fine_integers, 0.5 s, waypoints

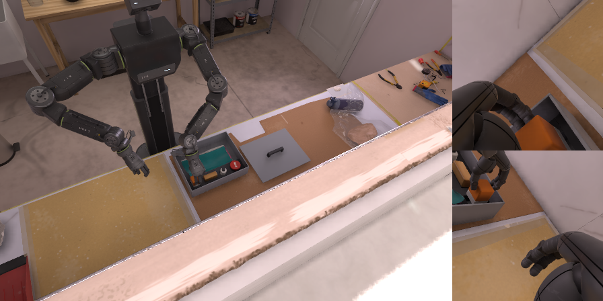R 492 -261 162, 0 0 -100, 94 35 0, 54, tips 12 6 105, 20 73 106, 6 72 106, -9 33 55, -18 33 50. L 615 -51 88, 5 -2 -100, -100 5 -5, 33, tips 12 -16 105, 19 -61 106, 5 -61 105, -9 -36 47, -18 -35 42. Base. Camera 1177 -311 1248, -45 34 -83, 52 85 7
49190,-26114,16223,-17890,-25802,-23,5426,1229,593,10480,2039,7320,10575,561,7238,10563,-864,3342,5534,-1819,3277,4955,61524,-5101,8755,-21481,22583,-725,3293,1229,-1565,10459,1934,-6114,10559,469,-6122,10486,-884,-3602,4688,-1842,-3512,4247,0,0,0

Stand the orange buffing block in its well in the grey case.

49184,-26134,16217,-17890,-25804,-18,5453,1234,564,10479,2036,7339,10574,558,7233,10566,-866,3346,5549,-1797,3276,4955,61577,-5012,7847,-21567,22481,-725,1801,1342,-3472,10059,1891,-5281,10334,456,-5245,10207,-855,-3582,4673,-1810,-3513,4243,2,-5,0
